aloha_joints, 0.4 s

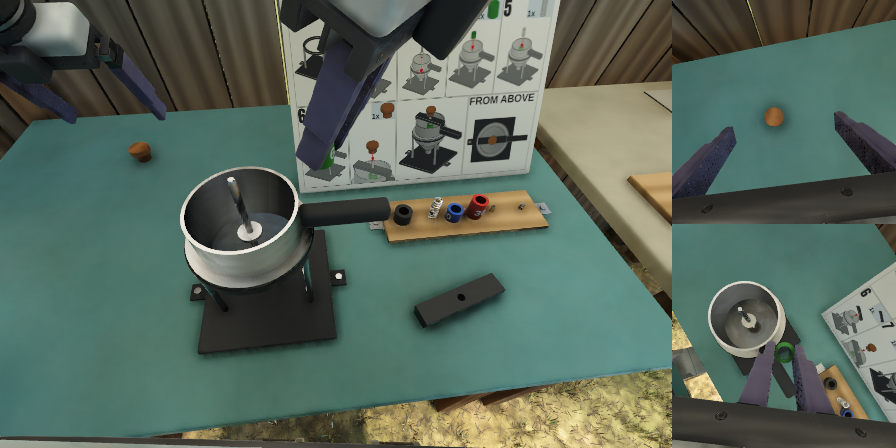R joints 106 22 -66 111 -77 93 35, 368 19 224, 20 33 -92, 86 -52 0, 23. L joints 77 57 -54 96 -111 96 37, 570 361 122, 42 4 -91, 9 -100 0, 128. Torso joints 293. Base. Camera 145 2 395, 61 2 -79, 3 -100 0
[1.345, 1.002, -0.945, 1.684, -1.936, 1.669, 0.639, 1.00, 1.852, 0.392, -1.160, 1.934, -1.353, 1.619, 0.603, 0.18, 0.293, 0.000, 0.000, 0.000]

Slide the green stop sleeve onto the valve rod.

[1.341, 1.003, -0.946, 1.686, -1.937, 1.665, 0.641, 1.00, 1.963, 0.160, -1.179, 1.796, -1.346, 1.599, 0.733, 0.00, 0.295, 0.000, 0.000, 0.000]
